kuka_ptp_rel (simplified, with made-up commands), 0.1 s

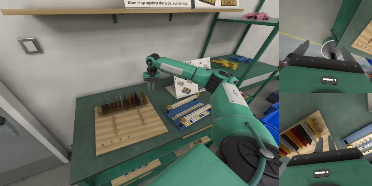R joints 80 60 -77 84 -96 94 52, 636 -459 161, 0 0 -100, -48 -88 0, 18. L joints 98 55 -86 107 98 -98 53, 553 288 264, 0 0 -100, 0 -100 0, 110. Torso joints 621. Base. Head -32 38. Camera 128 -46 624, 67 -41 -62, -53 -85 0

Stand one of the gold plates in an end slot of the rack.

R: PTP_REL {A1 0.03, A2 -1.71, A3 -0.12, A4 -1.38, A5 -0.17, A6 -0.25, A7 -3.46}
